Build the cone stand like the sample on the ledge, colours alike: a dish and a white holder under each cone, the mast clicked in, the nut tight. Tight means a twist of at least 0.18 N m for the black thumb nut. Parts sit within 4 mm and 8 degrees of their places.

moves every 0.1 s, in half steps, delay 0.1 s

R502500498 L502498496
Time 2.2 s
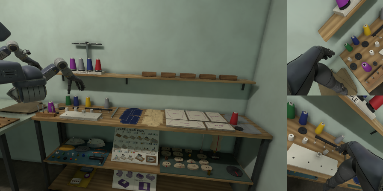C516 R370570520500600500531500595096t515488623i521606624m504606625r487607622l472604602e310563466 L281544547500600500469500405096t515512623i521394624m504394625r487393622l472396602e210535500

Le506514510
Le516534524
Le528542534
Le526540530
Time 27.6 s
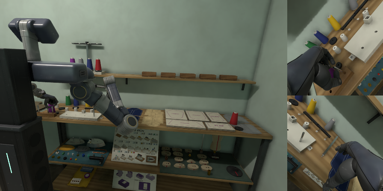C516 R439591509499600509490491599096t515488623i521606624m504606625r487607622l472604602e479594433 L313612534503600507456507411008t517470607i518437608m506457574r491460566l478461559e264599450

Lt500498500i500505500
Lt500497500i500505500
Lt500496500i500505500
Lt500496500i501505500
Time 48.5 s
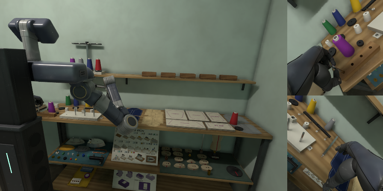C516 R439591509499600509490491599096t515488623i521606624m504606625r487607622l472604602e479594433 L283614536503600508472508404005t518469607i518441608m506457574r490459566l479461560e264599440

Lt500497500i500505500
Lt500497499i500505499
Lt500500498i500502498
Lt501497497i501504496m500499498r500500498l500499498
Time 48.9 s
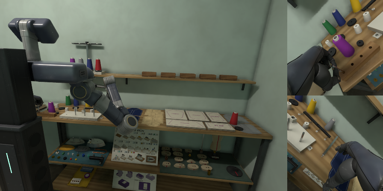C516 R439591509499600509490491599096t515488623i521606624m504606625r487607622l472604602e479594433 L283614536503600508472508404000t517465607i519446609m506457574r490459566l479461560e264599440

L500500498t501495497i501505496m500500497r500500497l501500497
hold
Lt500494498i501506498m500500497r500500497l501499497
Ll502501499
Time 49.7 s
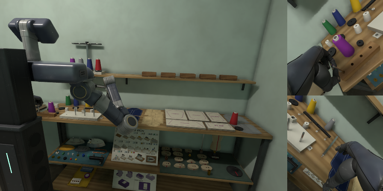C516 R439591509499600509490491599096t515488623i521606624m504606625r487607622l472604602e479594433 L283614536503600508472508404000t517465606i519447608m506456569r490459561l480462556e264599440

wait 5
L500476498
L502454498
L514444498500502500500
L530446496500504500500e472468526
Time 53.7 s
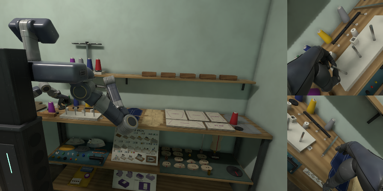C516 R439591509499600509490491599096t515488623i521606624m504606625r487607622l472604602e479594433 L341611535504600507456508411000t517465606i519447608m506456569r490459561l480462556e268597470

L500510498
L500510498
L498510498
L498508498
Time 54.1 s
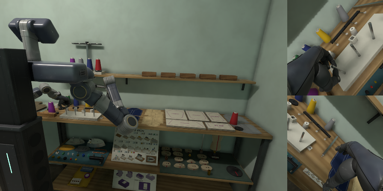C516 R439591509499600509490491599096t515488623i521606624m504606625r487607622l472604602e479594433 L341613535504600507456508411000t517465606i519447608m506456569r490459561l480462556e269599469

hold
L500498498
hold
hold
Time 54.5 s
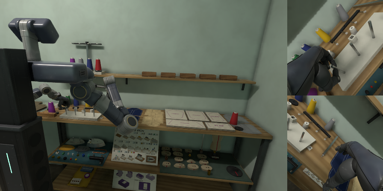C516 R439591509499600509490491599096t515488623i521606624m504606625r487607622l472604602e479594433 L341614535504600507456508411000t517465606i519447608m506456569r490459561l480462556e269599468

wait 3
L500500498t501496498i501504498l500501501
Lt500499499i500501499l500500501
Lt500501500i500499500l500499500
L498494498t500503500i500498500l500499499
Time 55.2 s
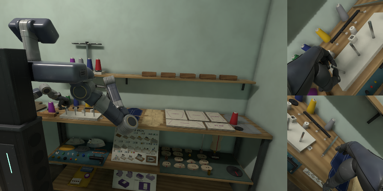C516 R439591509499600509490491599096t515488623i521606624m504606625r487607622l472604602e479594433 L341614535504600507456508411000t517465606i519447608m506456569r490459561l480463557e269599468

L498472498t500504500i500497500
L498454496t500505500i499495500l501500500
L498466496t500506500i499490499m500500502r500500502l500500502
Lt500502500m500501503l500499503
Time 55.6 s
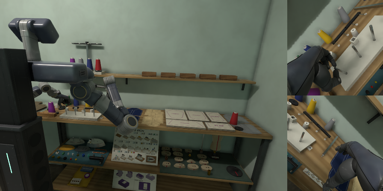C516 R439591509499600509490491599096t515488623i521606624m504606625r487607622l472604602e479594433 L341609534504600507456508411004t517469606i519443608m506457569r490459561l479462556e268597471

L500498498i499495500m500501503
Lm500500503r500500502
Lr500500502l500500501
hold
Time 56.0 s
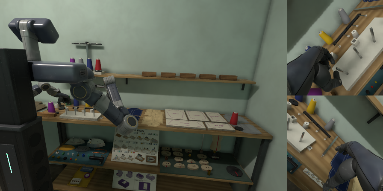C516 R439591509499600509490491599096t515488623i521606624m504606625r487607622l472604602e479594433 L341607534504600507456508411010t517471606i517435608m506457572r490459564l479461559e268596472

Lm500499501r500500502
hold
Lt501503505i500496506m500500505
Lt501513514i498484515m499496522
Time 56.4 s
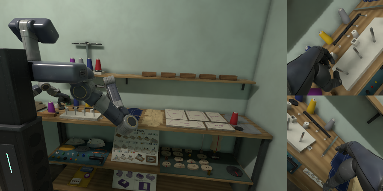C516 R439591509499600509490491599096t515488623i521606624m504606625r487607622l472604602e479594433 L341607534504600507456508411011t517471606i517435608m506457574r490459566l479461559e268596472

Lt500528518i502470517m498473544
Lt499534512i505467509m500448545
Lt499528504i506477502m500447529
Lt498515499i505490499m502460508
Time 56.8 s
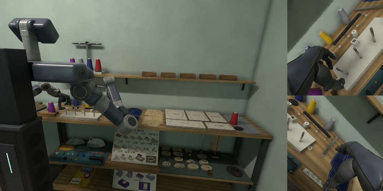C516 R439591509499600509490491599096t515488623i521606624m504606625r487607622l472604602e479594433 L341607534504600507456508411062t518496624i518406626m504434617r490459566l479461559e268596472

Lt498506499i503496499m501481500
Lt498502499
hold
hold
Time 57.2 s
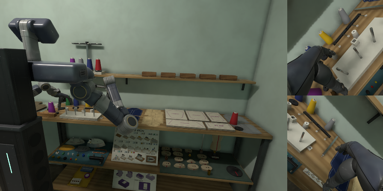C516 R439591509499600509490491599096t515488623i521606624m504606625r487607622l472604602e479594433 L341607534504600507456508411096t515512623i523396625m506394625r490459566l479461559e268596472

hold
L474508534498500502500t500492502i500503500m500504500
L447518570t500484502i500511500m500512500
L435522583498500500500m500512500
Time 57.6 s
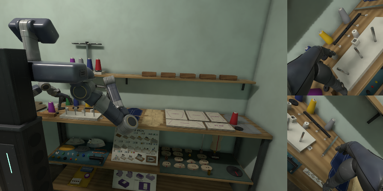C516 R439591509499600509490491599096t515488623i521606624m504606625r487607622l472604602e479594433 L339608537503600507456507411096t515511623i524398625m506394625r490459566l479461559e267596472

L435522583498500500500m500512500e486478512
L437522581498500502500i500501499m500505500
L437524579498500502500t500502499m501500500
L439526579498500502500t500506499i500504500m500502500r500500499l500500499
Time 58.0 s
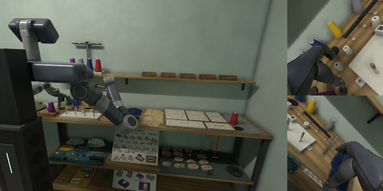C516 R439591509499600509490491599096t515488623i521606624m504606625r487607622l472604602e479594433 L325613556502600504456505411072t515495627i523408625m506409625r490459566l479461559e265591475

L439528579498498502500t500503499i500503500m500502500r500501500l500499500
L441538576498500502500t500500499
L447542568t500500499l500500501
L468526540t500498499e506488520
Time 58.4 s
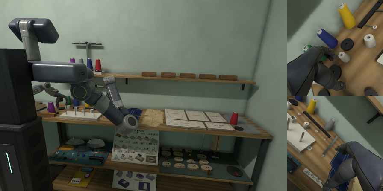C516 R439591509499600509490491599096t515488623i521606624m504606625r487607622l472604602e479594433 L312620573501600501455502411073t515499625i523411625m506410625r490460566l479461559e266588482

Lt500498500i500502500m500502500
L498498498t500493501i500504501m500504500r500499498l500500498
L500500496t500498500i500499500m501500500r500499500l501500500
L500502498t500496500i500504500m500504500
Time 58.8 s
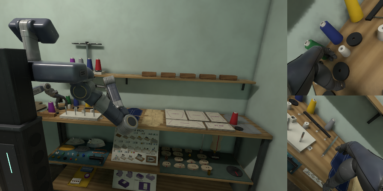C516 R439591509499600509490491599096t515488623i521606624m504606625r487607622l472604602e479594433 L307624579501600501455502411071t515497624i523412625m506411625r490460566l478461560e266586484

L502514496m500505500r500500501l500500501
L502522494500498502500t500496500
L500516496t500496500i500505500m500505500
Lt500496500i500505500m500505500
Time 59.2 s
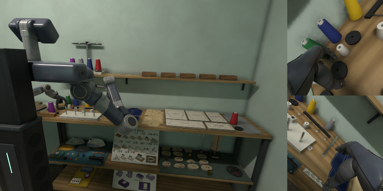C516 R439591509499600509490491599096t515488623i521606624m504606625r487607622l472604602e479594433 L308626578501600502455502411062t515493625i523416625m506416625r490460566l479461560e267587483

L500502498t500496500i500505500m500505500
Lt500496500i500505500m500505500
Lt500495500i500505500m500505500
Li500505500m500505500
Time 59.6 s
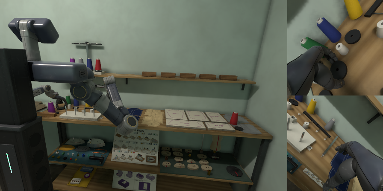C516 R439591509499600509490491599096t515488623i521606624m504606625r487607622l472604602e479594433 L307627578500600501456501410054t515491624i523422625m506422625r490460566l478461560e267588483

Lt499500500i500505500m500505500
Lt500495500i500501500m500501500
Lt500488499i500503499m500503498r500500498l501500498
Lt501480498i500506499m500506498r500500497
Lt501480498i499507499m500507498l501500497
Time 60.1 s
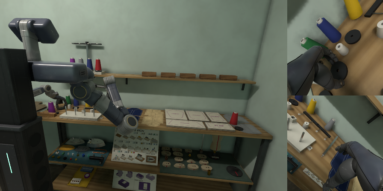C516 R439591509499600509490491599096t515488623i521606624m504606625r487607622l472604602e479594433 L307627578500600501456501410051t515491624i524425625m506426625r490460566l479461559e267588483

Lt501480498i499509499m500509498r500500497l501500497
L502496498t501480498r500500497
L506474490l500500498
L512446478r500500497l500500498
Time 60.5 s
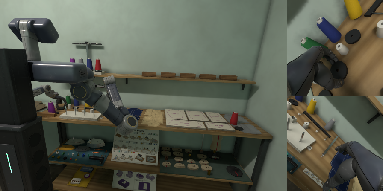C516 R439591509499600509490491599096t515488623i521606624m504606625r487607622l472604602e479594433 L307627578500600501456501410049t515490624i523426625m507426625r490460562l479461556e267588483

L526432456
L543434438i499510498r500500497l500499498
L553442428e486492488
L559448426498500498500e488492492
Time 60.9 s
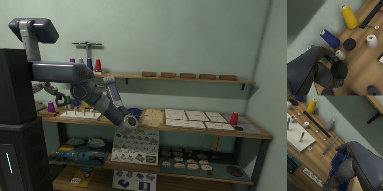C516 R439591509499600509490491599096t515488623i521606624m504606625r487607622l472604602e479594433 L312616572500600502456502410049t515489624i523425626m507426625r491460559l479461554e264586481

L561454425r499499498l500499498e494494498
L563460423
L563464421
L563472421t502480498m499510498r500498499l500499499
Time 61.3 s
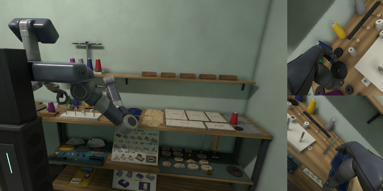C516 R439591509499600509490491599096t515488623i521606624m504606625r487607622l472604602e479594433 L325605555501600502456502410049t515489624i523426625m507426625r490459557l479460552e263585479

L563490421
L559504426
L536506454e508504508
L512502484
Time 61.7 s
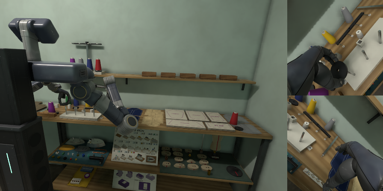C516 R439591509499600509490491599096t515488623i521606624m504606625r487607622l472604602e479594433 L340601537501600502456502410049t516489625i523426625m506426626r490457556l478458551e266587481

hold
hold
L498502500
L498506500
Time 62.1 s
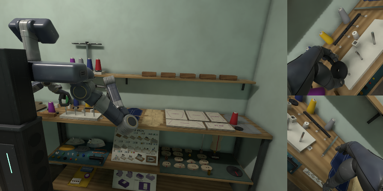C516 R439591509499600509490491599096t515488623i521606624m504606625r487607622l472604602e479594433 L341602535501600501456502410049t516489625i523426625m506426626r490457556l478458551e266587482

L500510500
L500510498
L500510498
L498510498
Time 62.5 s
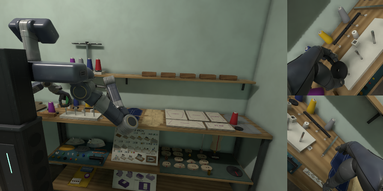C516 R439591509499600509490491599096t515488623i521606624m504606625r487607622l472604602e479594433 L341604535501600501456502410049t516489625i523426625m506426626r490457556l478458551e266588481

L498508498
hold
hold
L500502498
